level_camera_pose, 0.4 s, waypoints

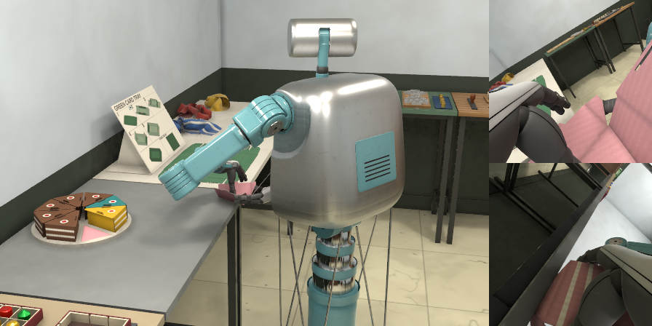R -7 774 1999, -94 5 33, -33 -4 -94, 96, tips 17 -24 116, 21 111 120, 4 115 119. L -22 771 2052, 30 94 14, -28 23 -93, 96, tips 16 9 122, 21 -106 124, 5 -107 126. Base. Camera 1598, 0 31 95, 100 0 0
R498694750406505533467496406096t500500500i500500500m500500500 L494693763530594514472523407096t500500500i500500500m500500500 B500500500

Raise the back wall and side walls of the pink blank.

R497694750406505533467496406096t499509504i500492503m499493503 L494694763531594515472524407096t501499500
